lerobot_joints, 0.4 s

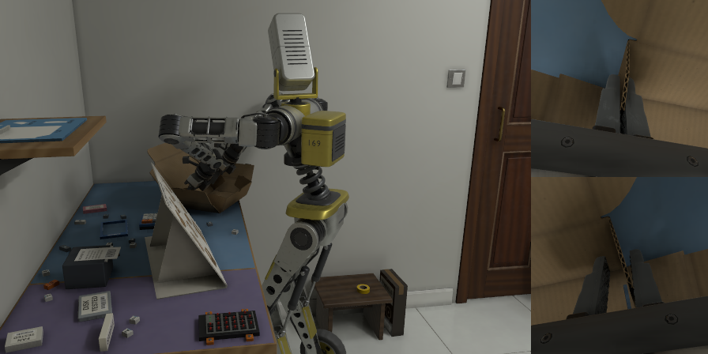R joints 91 37 -121 115 36 -61 98, 480 -135 52, 59 3 -81, 5 -100 0, 22. L joints 94 24 -126 115 36 -69 116, 464 95 53, 62 3 -78, 6 -100 0, 2. Torso joints 414. Base. Camera -650 1593 685, 43 -85 -29, -89 -45 -1
{"right_j1.pos": 90.5, "right_j2.pos": 36.9, "right_j3.pos": -120.9, "right_j4.pos": 114.5, "right_j5.pos": 35.5, "right_j6.pos": -60.8, "right_j7.pos": 98.0, "right_grip.pos": 20, "left_j1.pos": 93.6, "left_j2.pos": 24.2, "left_j3.pos": -125.8, "left_j4.pos": 114.7, "left_j5.pos": 35.7, "left_j6.pos": -68.9, "left_j7.pos": 116.0, "left_grip.pos": 2, "t1.pos": 413.8, "forward.pos": 0.0, "left.pos": 0.0, "turn_left.pos": 0.0}

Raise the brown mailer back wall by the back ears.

{"right_j1.pos": 95.9, "right_j2.pos": 31.7, "right_j3.pos": -117.2, "right_j4.pos": 97.6, "right_j5.pos": 81.6, "right_j6.pos": -61.1, "right_j7.pos": 65.8, "right_grip.pos": 20, "left_j1.pos": 93.4, "left_j2.pos": 24.0, "left_j3.pos": -126.0, "left_j4.pos": 114.3, "left_j5.pos": 35.4, "left_j6.pos": -68.9, "left_j7.pos": 116.1, "left_grip.pos": 0, "t1.pos": 413.8, "forward.pos": 0.1, "left.pos": -0.1, "turn_left.pos": 0.0}
